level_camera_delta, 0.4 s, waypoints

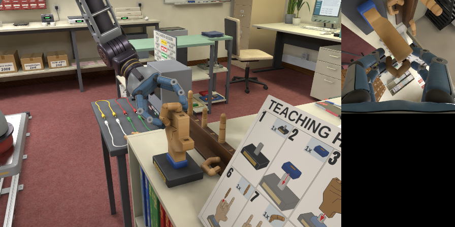R -3 284 642, 62 50 -60, 76 -57 30, 56, tips 18 -36 147, 18 36 147, -18 38 147, -18 -37 147. Camera 460, -1 41 91, 100 1 0

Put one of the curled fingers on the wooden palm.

R500505500500500500501t500498500i500502500m500485498r500512498
